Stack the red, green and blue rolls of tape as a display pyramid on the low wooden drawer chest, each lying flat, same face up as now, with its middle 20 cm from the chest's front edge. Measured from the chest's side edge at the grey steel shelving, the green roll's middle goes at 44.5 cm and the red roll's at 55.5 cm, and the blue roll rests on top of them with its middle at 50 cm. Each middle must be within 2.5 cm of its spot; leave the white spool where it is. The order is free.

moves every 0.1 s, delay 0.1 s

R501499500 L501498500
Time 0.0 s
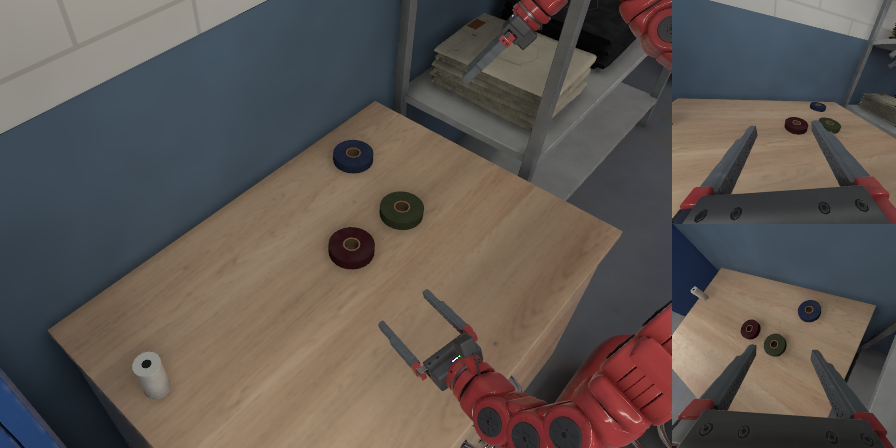C548 R566679511437577490527534590080e643640485 L527710390449516585582478553080e589657331

L502499501
Le506506501
Le510509501
Le513510502
Le513509503
L501498499
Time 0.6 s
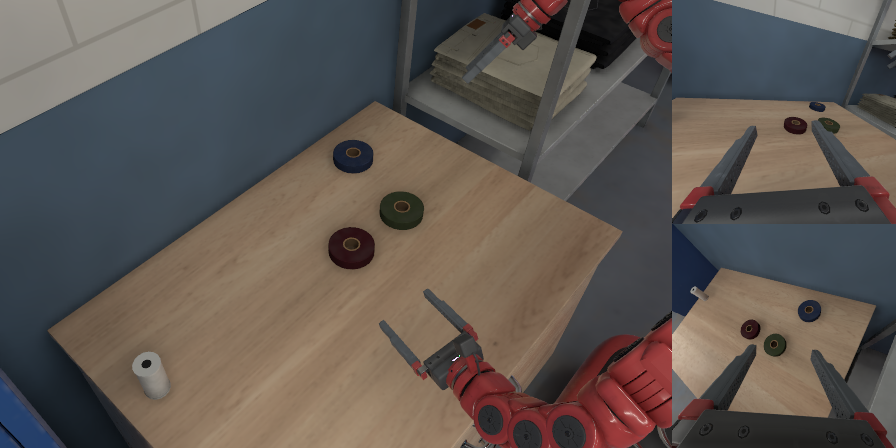C548 R566679511437577490527534590080e643641486 L528711390450516585582477553080e592659331

Le511511505
Le511511506
Le512512507
Le510511508
Le509512509
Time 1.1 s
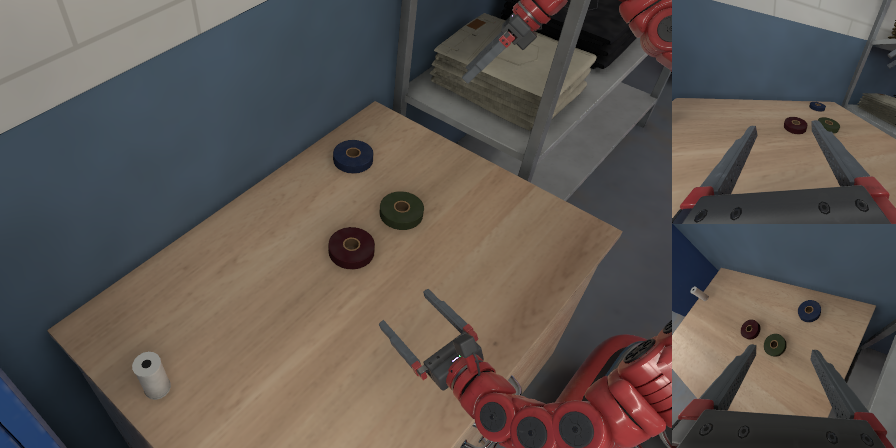C548 R566679511437577490527534590080e643640486 L528711390450516585582477553080e598664334

Le509512510
Le508513512
L500498500e508512514
Le506514516
Le506515519
